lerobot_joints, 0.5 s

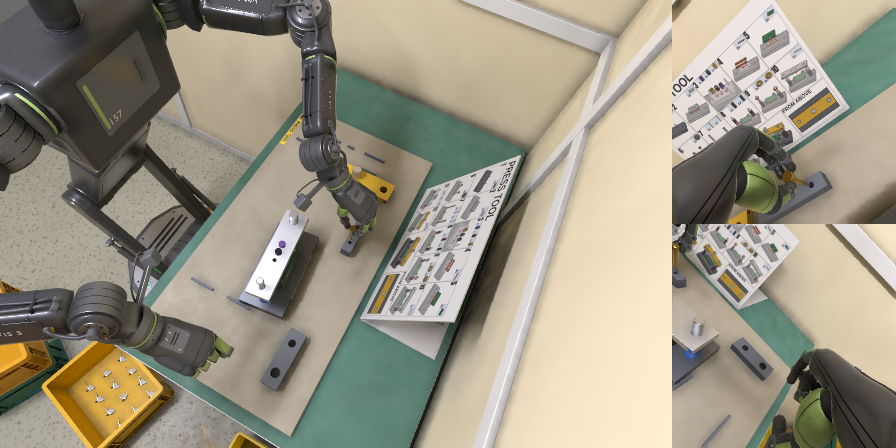R joints 110 76 -115 113 73 -51 32, 480 -332 182, 0 0 -100, 98 21 0, 26, tips 16 19 107, 17 75 108, 6 44 74, -10 40 66, -21 39 59. L joints 93 20 -107 83 57 -60 76, 603 57 118, -1 0 -100, -100 1 1, 8, tips 15 -34 124, 24 -57 126, 6 -56 125, -10 -42 56, -22 -42 51. Torso joints 479. Base. Camera 719 -380 972, -16 44 -88, 89 46 7
{"right_j1.pos": 110.1, "right_j2.pos": 76.0, "right_j3.pos": -114.6, "right_j4.pos": 113.5, "right_j5.pos": 73.3, "right_j6.pos": -50.6, "right_j7.pos": 32.2, "right_grip.pos": 27, "right_thumb_x.pos": 15.9, "right_thumb_y.pos": 18.6, "right_thumb_z.pos": 106.5, "right_index_x.pos": 16.5, "right_index_y.pos": 75.5, "right_index_z.pos": 107.6, "right_middle_x.pos": 6.2, "right_middle_y.pos": 43.6, "right_middle_z.pos": 74.0, "right_ring_x.pos": -9.9, "right_ring_y.pos": 40.1, "right_ring_z.pos": 65.9, "right_little_x.pos": -21.2, "right_little_y.pos": 39.0, "right_little_z.pos": 59.3, "left_j1.pos": 92.6, "left_j2.pos": 20.3, "left_j3.pos": -107.3, "left_j4.pos": 82.7, "left_j5.pos": 57.3, "left_j6.pos": -60.1, "left_j7.pos": 76.1, "left_grip.pos": 8, "left_thumb_x.pos": 15.2, "left_thumb_y.pos": -33.7, "left_thumb_z.pos": 124.3, "left_index_x.pos": 24.0, "left_index_y.pos": -57.2, "left_index_z.pos": 125.7, "left_middle_x.pos": 5.6, "left_middle_y.pos": -56.2, "left_middle_z.pos": 125.1, "left_ring_x.pos": -10.0, "left_ring_y.pos": -42.1, "left_ring_z.pos": 56.2, "left_little_x.pos": -21.9, "left_little_y.pos": -42.0, "left_little_z.pos": 50.6, "t1.pos": 478.9, "forward.pos": 0.0, "left.pos": 0.0, "turn_left.pos": 0.0}

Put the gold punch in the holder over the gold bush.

{"right_j1.pos": 110.1, "right_j2.pos": 76.0, "right_j3.pos": -114.6, "right_j4.pos": 113.5, "right_j5.pos": 73.3, "right_j6.pos": -50.6, "right_j7.pos": 32.2, "right_grip.pos": 27, "right_thumb_x.pos": 15.9, "right_thumb_y.pos": 18.7, "right_thumb_z.pos": 106.5, "right_index_x.pos": 16.3, "right_index_y.pos": 75.7, "right_index_z.pos": 107.5, "right_middle_x.pos": 6.2, "right_middle_y.pos": 43.7, "right_middle_z.pos": 74.1, "right_ring_x.pos": -9.9, "right_ring_y.pos": 40.2, "right_ring_z.pos": 65.1, "right_little_x.pos": -20.7, "right_little_y.pos": 39.0, "right_little_z.pos": 58.6, "left_j1.pos": 94.2, "left_j2.pos": 20.2, "left_j3.pos": -106.9, "left_j4.pos": 83.5, "left_j5.pos": 58.6, "left_j6.pos": -61.2, "left_j7.pos": 75.7, "left_grip.pos": 0, "left_thumb_x.pos": 16.3, "left_thumb_y.pos": -41.7, "left_thumb_z.pos": 121.3, "left_index_x.pos": 22.8, "left_index_y.pos": -52.3, "left_index_z.pos": 123.4, "left_middle_x.pos": 5.5, "left_middle_y.pos": -52.0, "left_middle_z.pos": 123.3, "left_ring_x.pos": -10.5, "left_ring_y.pos": -41.5, "left_ring_z.pos": 56.9, "left_little_x.pos": -21.2, "left_little_y.pos": -41.1, "left_little_z.pos": 50.9, "t1.pos": 479.0, "forward.pos": 0.0, "left.pos": 0.0, "turn_left.pos": 0.0}
